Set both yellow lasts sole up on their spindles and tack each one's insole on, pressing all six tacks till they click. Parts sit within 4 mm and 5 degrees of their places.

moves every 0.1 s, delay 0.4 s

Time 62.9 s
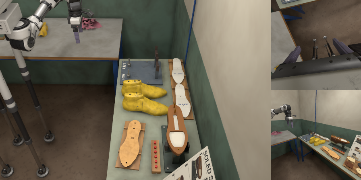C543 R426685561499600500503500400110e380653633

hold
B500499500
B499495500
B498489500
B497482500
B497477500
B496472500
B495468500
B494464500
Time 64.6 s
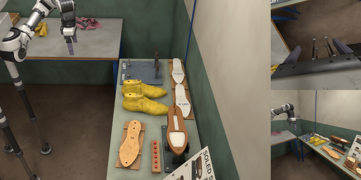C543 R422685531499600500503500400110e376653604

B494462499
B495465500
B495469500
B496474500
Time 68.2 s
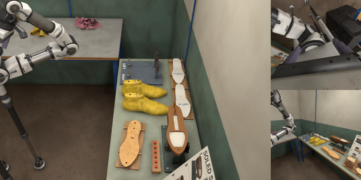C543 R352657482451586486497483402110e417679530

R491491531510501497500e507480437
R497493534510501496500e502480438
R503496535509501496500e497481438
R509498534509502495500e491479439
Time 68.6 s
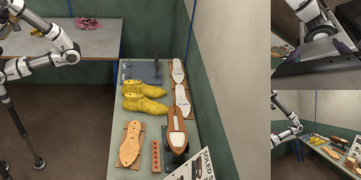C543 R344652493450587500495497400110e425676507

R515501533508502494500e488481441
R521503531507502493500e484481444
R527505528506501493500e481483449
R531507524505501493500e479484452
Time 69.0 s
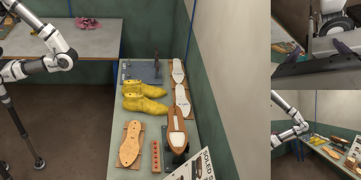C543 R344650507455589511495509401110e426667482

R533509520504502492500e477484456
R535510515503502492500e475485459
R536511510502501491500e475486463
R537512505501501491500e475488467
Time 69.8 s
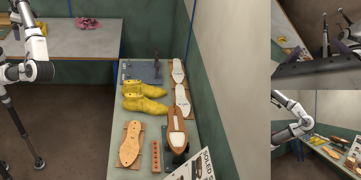C543 R368656524475594522495522403110e410654444

R522511492497500494500e484494486
R518509492498500496500e486495489
R514507493498500497500e488496491
R511505494498500497500e492497494
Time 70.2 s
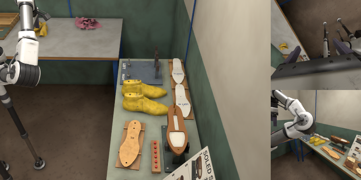C543 R381662522486597521496520402110e400650433

R506503497e495498497
R502501499
hold
R500500500
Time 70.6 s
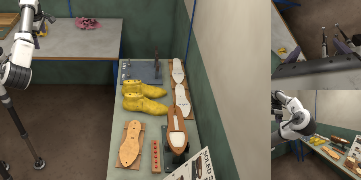C543 R388666519491598517497517401110e394648428

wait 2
R500500501
R499500503501500501500
R498501506503500502500e499500498
R498502509505500503500e498501497
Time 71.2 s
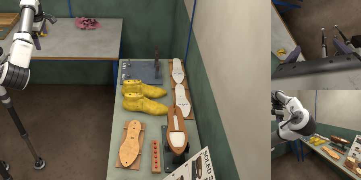C543 R389666519492598516498516401110e393648428

R497503513507500503500e498502497
R495503517509499504500e500504497
R495502520511499505500e499504496
R495500522513500506500e498505495
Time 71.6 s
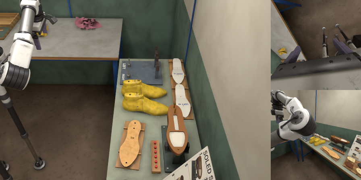C543 R389666520490598519497519402110e393648428

R494499525515500507500e498506494
R494497528517501508500e498506494
R495495530519502508500e498507494
R497492531520502508500e498508493
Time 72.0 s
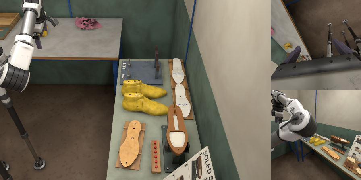C543 R387667528484593532497532405110e393649426

R500488532521503508500e498508493
R503485532523505509500e497508493
R506482531524507509500e496510491
R511479529525509509500e496510491
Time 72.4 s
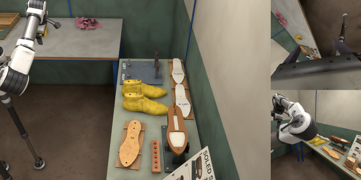C543 R385666539476581554491553416110e392651424

R516476526526510509500e496511491
R522473522526512508500e495510490
R528472517526515508500e495511491
R534473511526517508500e494511491
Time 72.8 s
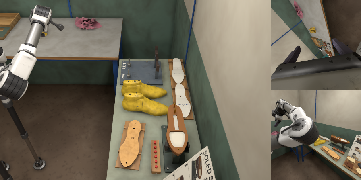C543 R386659552472556578478575438110e391654422

R540474504525519508500e494511491
R545477497524521508500e494511491
R550480490523523508500
R553486484521525508500
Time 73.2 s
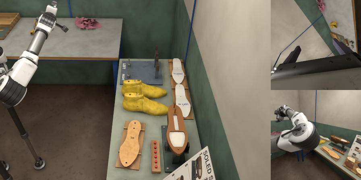C543 R396648561484521596460588474110e389658419

R556492478519526510500
R559504474517526514500e497507496
R565521475516526521500e505508500
R571545479515524530500e513504508
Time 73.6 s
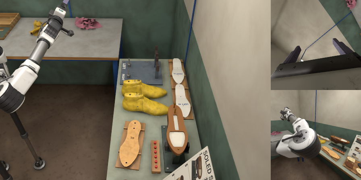C543 R415640559513487598449584518110e387663415

R571568484514523536500e520499514
R566583484513523537500e524497519
R556589480512523535500e524497522
R546589473510524531500e521495521
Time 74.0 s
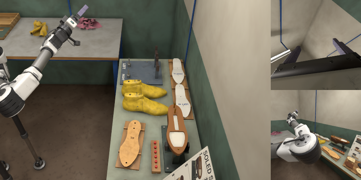C543 R440644549552473581445562556110e386666413

R535585468508525526500e520495522
R526578464506525521500e518495521
R519571461505525517500e517497520
R512562459503524513500e515496518
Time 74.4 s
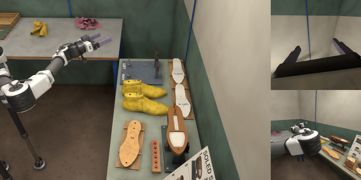C543 R466677541583494556446520582110e395667420

R507552460501522509500e513495516
R503543462500519506500e511497515
R501535465500517504500e509498512
R499527469500515503500e508498512
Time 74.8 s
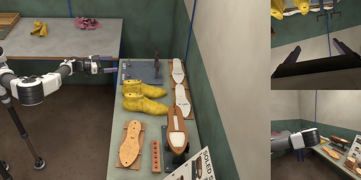C543 R475709526596516525475500597110e403667427

R498520473499513502500e506498509
R498514479499510500500e505499507
R499510484499507500500e503500504
R499506491e502499504
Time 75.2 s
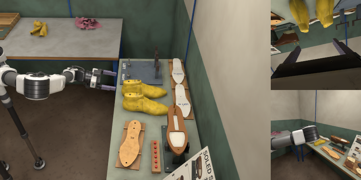C543 R476726510597523500501499600110e407666433

R499503496500502500500
hold
hold
hold
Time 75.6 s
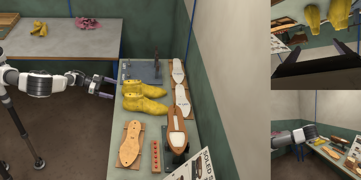C543 R476731502596524487513500599110e409665436

hold
R503505501500500500479
R507513501
R513524501
R517533501
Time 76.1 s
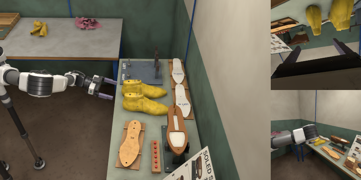C543 R476732502596524486514500599110e410665436

R521538502499499500500
R524537501
R528530499
R531522497
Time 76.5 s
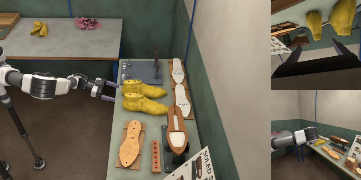C543 R479739502596524486515500599095e411670437

R531514497e505508508
R529508496e504503507
R524504497
R518502497
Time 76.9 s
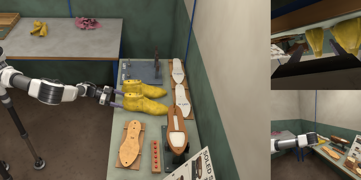C543 R490752502596524486514501599089e416681441

R512501498
R508500499
hold
R501500500
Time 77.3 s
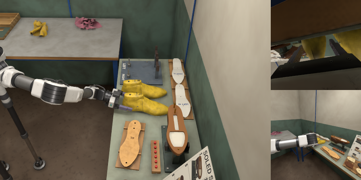C543 R501756501596524486514501599089e418684444

hold
R500500500500500500460
R500500500500500500460
R500500500500500500460
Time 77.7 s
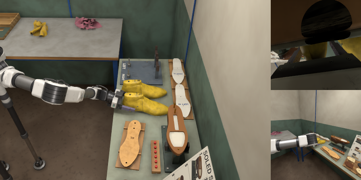C543 R504756500596524486514500599089e418684445

hold
R500500500500500500460
R500500500500500500490
R500500500500500500490
R500500500500500500490
hold
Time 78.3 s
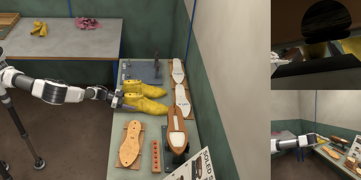C543 R504756500596524487514500599070e418684445

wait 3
R500496499504500502500
R500492498510501503500
R500485496519502504500
R500480494525502504500
R500478492529503504500
R499480492531504503500e478504469
R498484492532504501500e478511471
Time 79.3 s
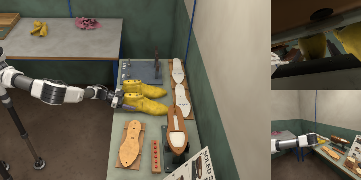C543 R504755500595527488514495599069e417683442

R498487491532505499500
R498491491532506498500
R498494491531506498500
R499494492530506496500
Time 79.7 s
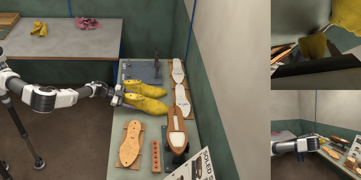C543 R504748497593537497520458589069e409683430

R499490495530505495500
R498476500530505491500
R498461506530505489500
R498452517529504487500e491541507
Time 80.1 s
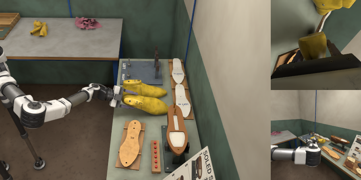C543 R503744493594535506525423559069e399694420

R499451526528503487500e500540517
R499457539527501487500e508544528
R499463546527501488500e513545538
R498472554528500490500e517544548
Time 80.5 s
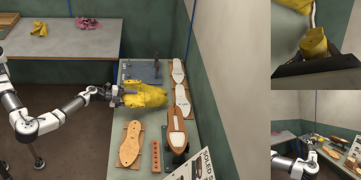C543 R503735493597522511519404519069e389712416

R498477557528499491500e517540554
R498486560527498493500e516535557
R498492560526498495500e515528558
R498496562525498497500e514521559
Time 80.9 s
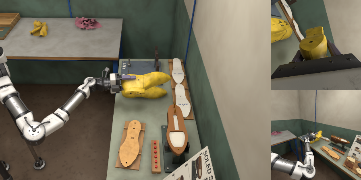C543 R503718507599501512503402480069e392728427

R498496562525498497500e513515559
R497497562525497497500e512509558
R497497561525497497500e512503556
R497497561524497497500e511497556
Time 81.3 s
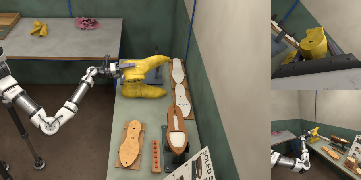C543 R503712530599487510495417444069e400743450

R498497560524498497500e511492556
R498497560524498497500e509487557
R498498559523498497500e507484557
R498502552520498498500e503485551
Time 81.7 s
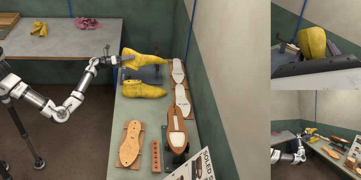C543 R503711555598482507495443418069e405747474

R498507542517498498500e500488542
R499514530514499499500e497492531
R499517521511499499500e496494524
R500514513508500499500
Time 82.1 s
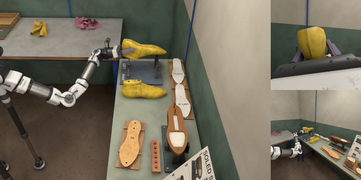C543 R503712579598479502496474403069e409743497

R499508507505500499500
R500502503
hold
R500497500
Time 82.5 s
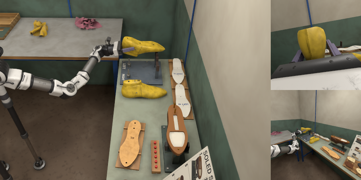C543 R502719593598479498497495400069e408740512

hold
R499498499500500498500
hold
R500498500500500497500
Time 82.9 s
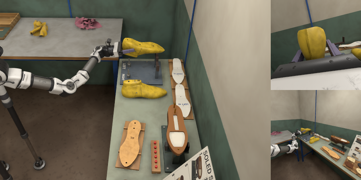C543 R503722595598479497497500400069e407739514

R500498501500500495500
R499500502500500492500
R499502503500500489500
R499502503500500489500
R499501502500499491500
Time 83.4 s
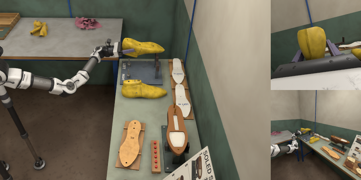C543 R502722595598478497497500400069e407739514

R499500501500499494500
hold
R499498500
hold
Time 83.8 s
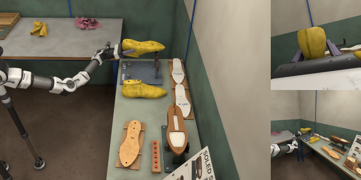C543 R502723596594467497497500400069e407738516

R499498500500500498500
hold
hold
R501499499
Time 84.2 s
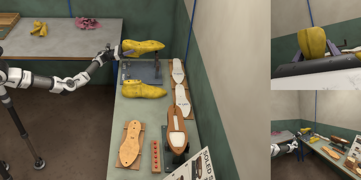C543 R502724596593463498498500400069e407738517

R502501499500501500500
R503502499
R503503499500500501500
R504503498500500501500
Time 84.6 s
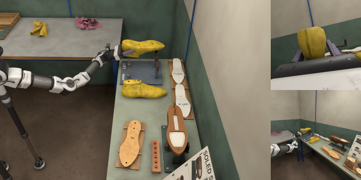C543 R502724596593462498498500400069e407738517

R503503498
R502503499500501500500
R501504499500500501500
R502504499
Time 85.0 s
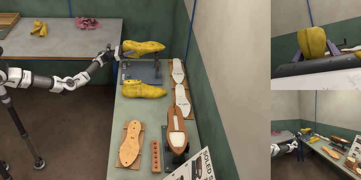C543 R503725596593464498497500400069e406738518

R501504498501500500500
R500504498501501501500
R497504498
R496503498500502502500
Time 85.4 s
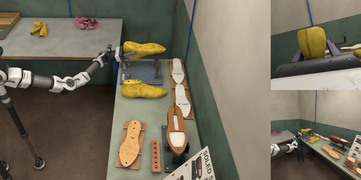C543 R504728596594467497497499400069e406738518

R494503498
R491503498
R491505499500502502500
R493507501500501503500
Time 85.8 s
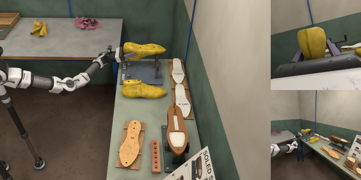C543 R504729596595468499499500400069e406739517

R494508501499500503500
R495509501499500504500
R496509501500500503500
R498506500501500503500
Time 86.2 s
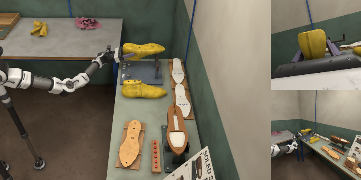C543 R503730595595470497497501400069e405740517

R499506500501500503500
R500505500500500503500
R500505500500501502500
R499503500500501502500
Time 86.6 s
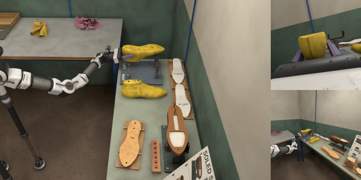C543 R501733595597475497497500400069e404742516

hold
hold
R501500499500500500524
R500501499500500501500
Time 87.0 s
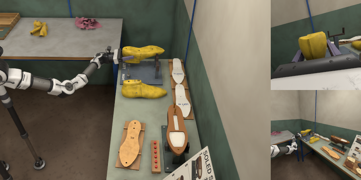C543 R502736596598479497497500400069e404742516

hold
hold
hold
hold
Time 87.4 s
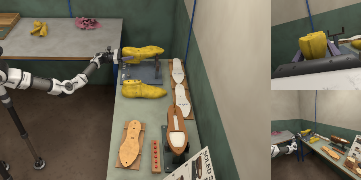C543 R501736596598480497497500400069e404742516

hold
R497500501
R491500500
R480500500500500501500
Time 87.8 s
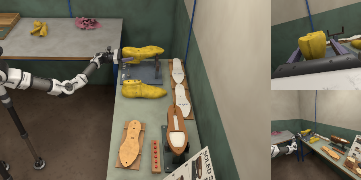C543 R501736595598481497497500400093e404743516

R470500500500500502500
R461501501499500502500e490516489
R457500501496500501500
R458500497489500501500
R462500491481500501500
